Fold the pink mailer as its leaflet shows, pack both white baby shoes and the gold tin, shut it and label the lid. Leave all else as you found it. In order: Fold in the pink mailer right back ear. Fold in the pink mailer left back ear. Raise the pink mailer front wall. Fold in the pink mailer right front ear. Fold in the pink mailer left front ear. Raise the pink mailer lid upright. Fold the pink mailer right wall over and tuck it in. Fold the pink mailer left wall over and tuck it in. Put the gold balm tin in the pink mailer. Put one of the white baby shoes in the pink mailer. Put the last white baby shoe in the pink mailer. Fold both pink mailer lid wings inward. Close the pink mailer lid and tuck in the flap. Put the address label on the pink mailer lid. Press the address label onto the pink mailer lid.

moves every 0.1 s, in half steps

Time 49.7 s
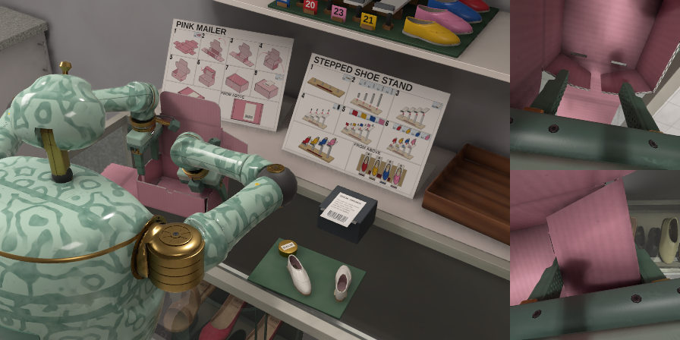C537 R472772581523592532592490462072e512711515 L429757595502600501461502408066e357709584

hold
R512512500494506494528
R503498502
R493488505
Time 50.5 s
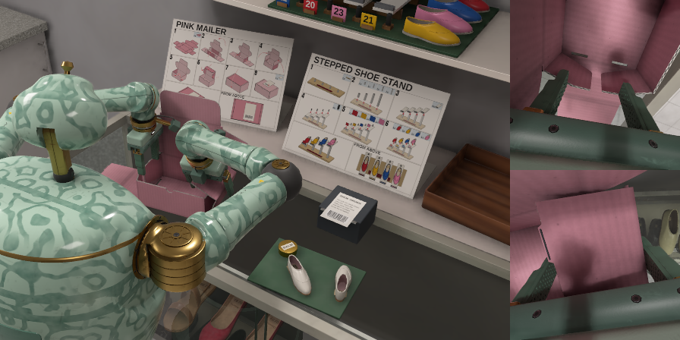C537 R473762579514596526592497462100e515705512 L429757596501600502461502408066e357709584

R529396477484492544497 L498522492
R544404474487494548500e549484445
R560420472490494547492
R580450465495496545500
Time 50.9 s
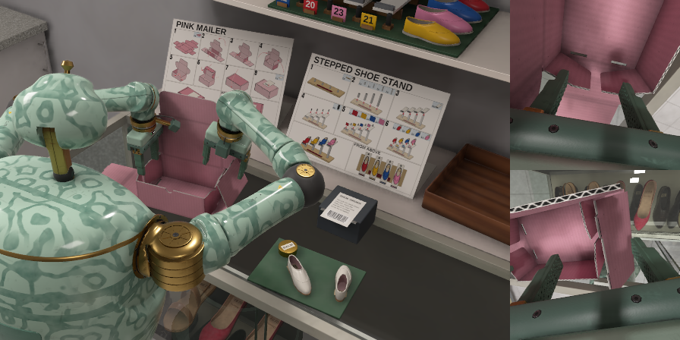C537 R480744575485597518591521465089e526701501 L429757595501600501462502408066e356708584

R592484460501496544496
R595512462506498542500
R590528463509498542500
R566532473510500535500
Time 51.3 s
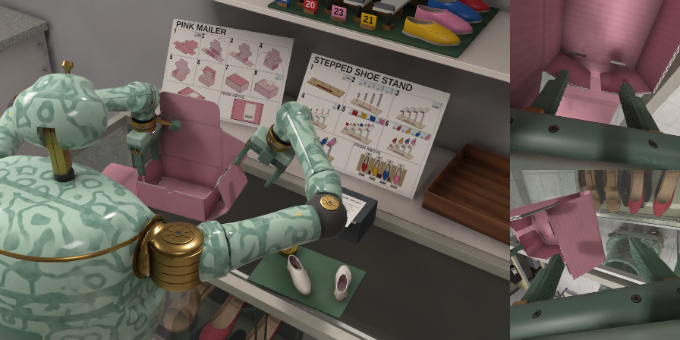C537 R501742566452585520580552469085e535709485 L429757595501600501462501408066e357708584

R541528484509500526500
R517516494
R505506498
hold
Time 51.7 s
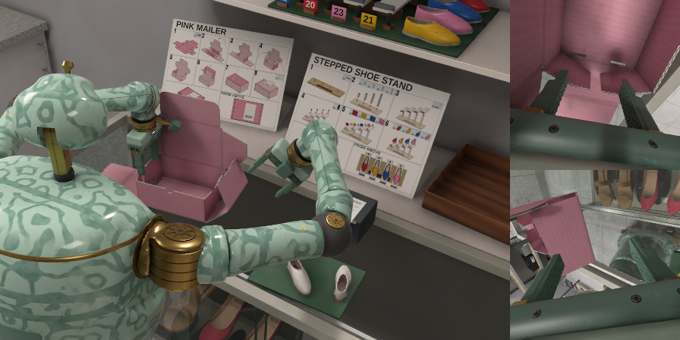C537 R507746564442578523573562471085e537714480 L429757595501600501462501408066e357708584

hold
hold
hold
R498500499
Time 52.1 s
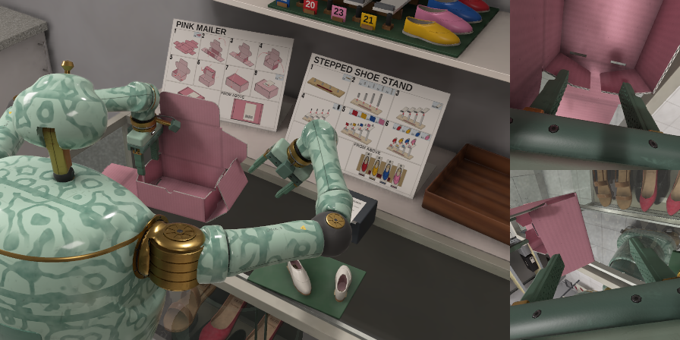C537 R507746564443579523573562471085e537714480 L429757595501600501462501408066e357708584

hold
R498500499
hold
hold
hold
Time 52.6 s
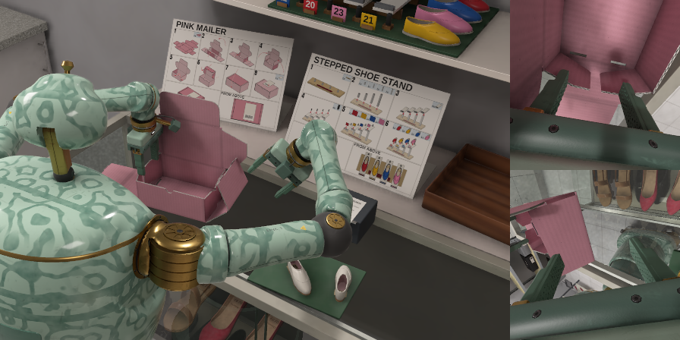C537 R506746563443579523573562471085e537714479 L429757595501600501462501408066e357708584

R476518510505500512500
R452536519510502524500
R441546524511502529500
R438542525512500527497
